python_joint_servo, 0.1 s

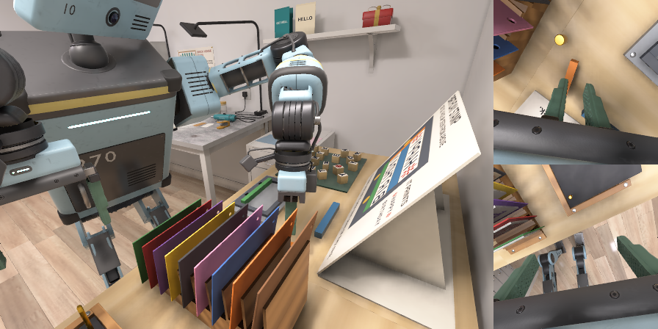R joints 133 43 -84 123 105 -97 82, 406 -159 161, -1 0 -100, 0 -100 0, 110. L joints -37 142 58 102 104 -61 -86, 540 185 52, 8 -13 -99, -61 78 -15, 23. Torso joints 340. Base. Camera 785 -124 366, -70 59 -41, 67 74 -7
right.servo_j([2.322, 0.743, -1.473, 2.149, 1.827, -1.686, 1.428])
right.gripper.move(0.110)
left.servo_j([-0.638, 2.476, 1.009, 1.780, 1.816, -1.056, -1.498])
left.gripper.move(0.023)
torso.move(0.340)
base.move(0.000, 0.000, 0.000)

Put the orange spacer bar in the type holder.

right.servo_j([2.322, 0.744, -1.473, 2.150, 1.828, -1.685, 1.428])
left.servo_j([-0.694, 2.500, 1.058, 1.715, 1.809, -1.064, -1.603])
